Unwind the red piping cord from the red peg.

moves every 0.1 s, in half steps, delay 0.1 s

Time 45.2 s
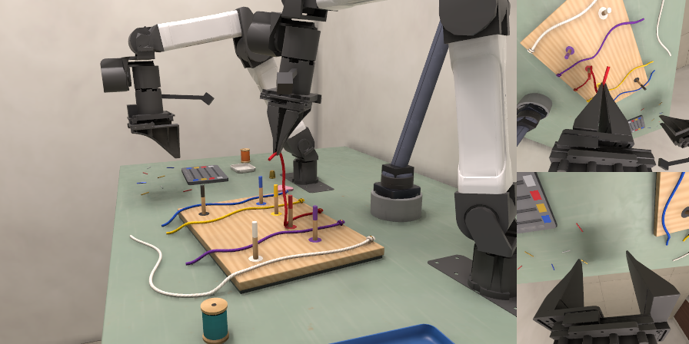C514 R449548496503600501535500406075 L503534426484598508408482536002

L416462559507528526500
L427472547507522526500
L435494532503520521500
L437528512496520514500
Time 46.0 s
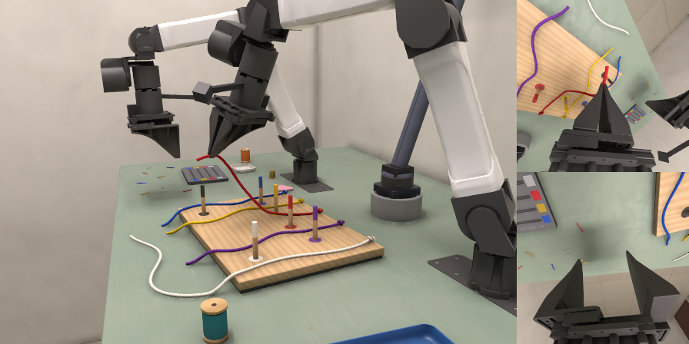C514 R449548496503600501535500406075 L475539435468594514430466563002

L456608480489512491500
L468610485492506488500
L477600488494502487500
L485580492495500488500
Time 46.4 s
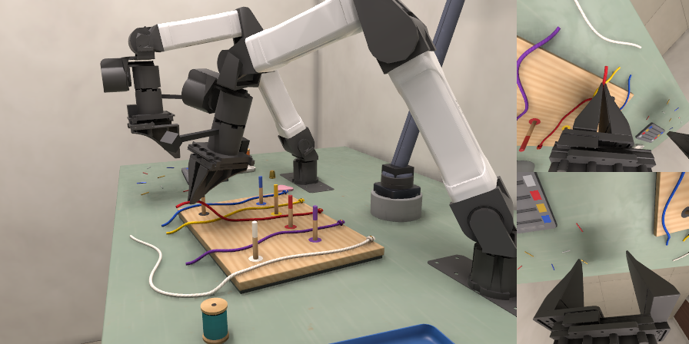C514 R449548496503600501535500406075 L467559432475596510432475569002

L493556495496500490500
L496530498498500494500
hold
hold
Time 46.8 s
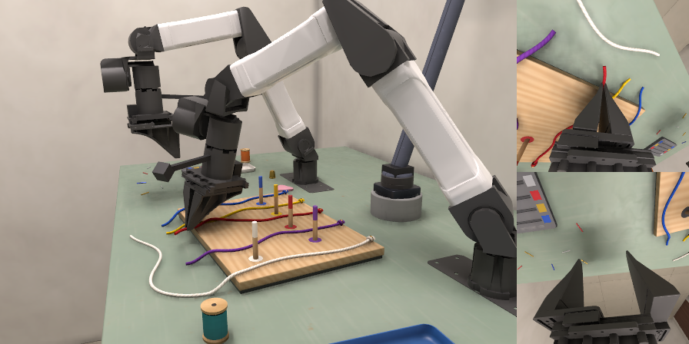C514 R449548496503600501535500406075 L466569431480598507431481570002

hold
L499502498500500500525
hold
hold
L503504497
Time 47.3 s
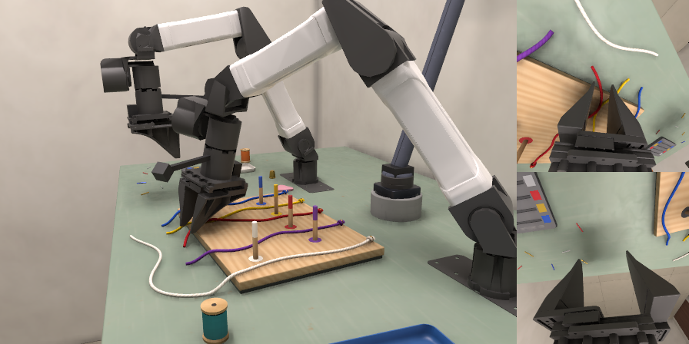C514 R449548496503600501535500406075 L465568431479597508431480570027

L503492497500500500500
L502470496502500506500
L502438496505500512512
L501406492505500515500
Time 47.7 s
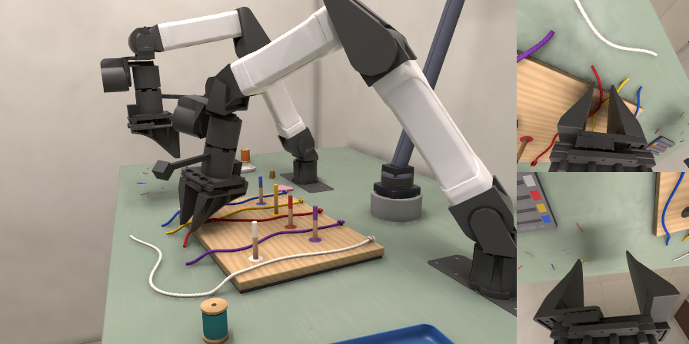C514 R449548496503600501535500406075 L466567431478597508432479570027

L509392479503498513534
L523396459501496507500
L539420435499492498514
L550452417495488488500
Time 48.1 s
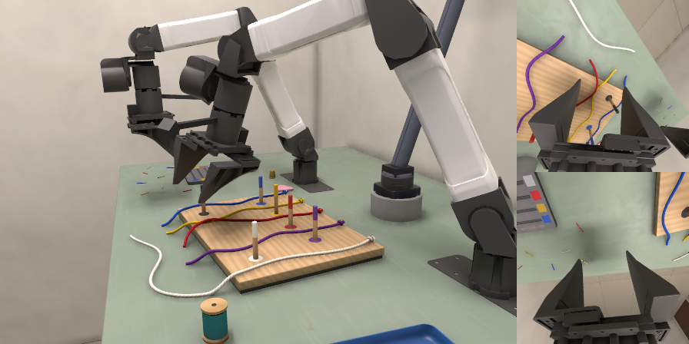C514 R449548496503600501535500406075 L468547426471595510432472568075

L554478419493486482500
L552492431494486478500
L537496454496490483500
L522498476
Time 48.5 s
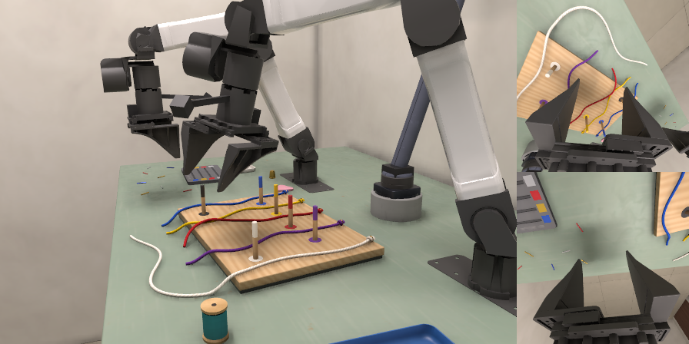C514 R449548496503600501535500406075 L477542412480598504424482563075

hold
hold
hold
hold
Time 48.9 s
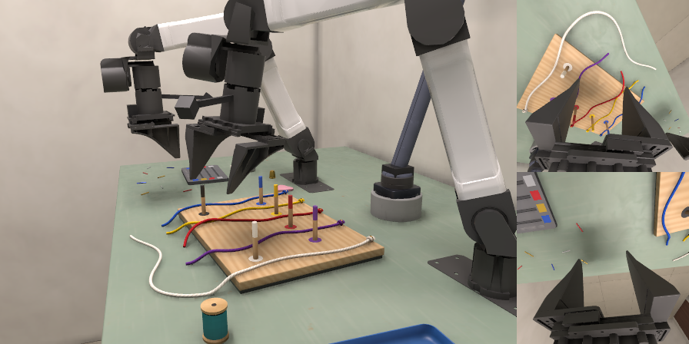C514 R449548496503600501535500406075 L480543409484599503423486562075

hold
hold
hold
hold
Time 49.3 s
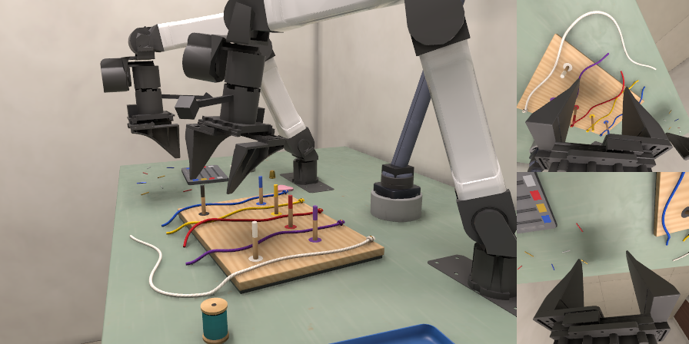C514 R449548496503600501535500406075 L480543409484599503423486562075

hold
hold
hold
hold
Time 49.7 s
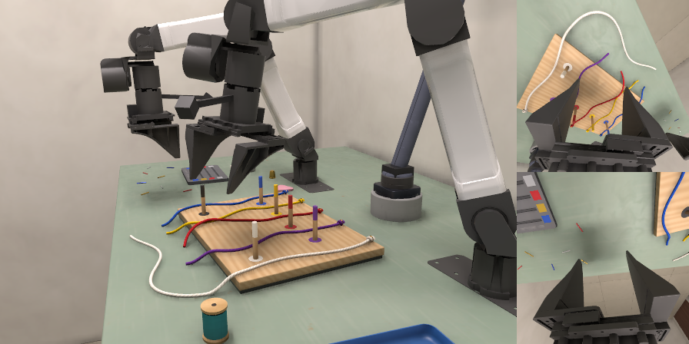C514 R449548496503600501535500406075 L480543409484599503423486562075

done
